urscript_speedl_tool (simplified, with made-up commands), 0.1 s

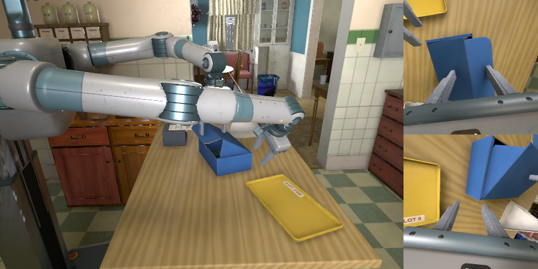R 206 445 851, -16 82 54, -26 -57 78, 60. L 32 373 927, -4 100 -1, -95 -4 -31, 82. Base. Camera 523, -1 39 92, 100 3 0

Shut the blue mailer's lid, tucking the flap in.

right: speedl(in_tool([0.016, 0.149, 0.160, -0.04, 0.02, 0.00]), a=5)
right: rq_move(136)
left: speedl(in_tool([0.000, 0.000, 0.000, 0.00, 0.00, 0.00]), a=5)
left: rq_move(93)
set_base([0.000, 0.000, 0.00])
